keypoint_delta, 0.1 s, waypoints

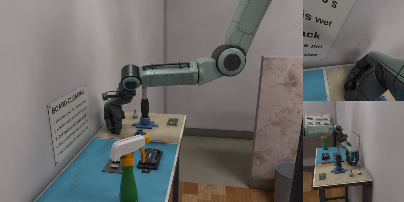R -156 437 1044, 0 100 0, -53 0 85, 30, tips 20 28 149, 31 77 150, 8 78 150, -14 48 80. Camera 457, 0 30 95, 100 2 0

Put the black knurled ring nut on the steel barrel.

R501500500489500514507500485t500509498i499498498m499497499r500500496
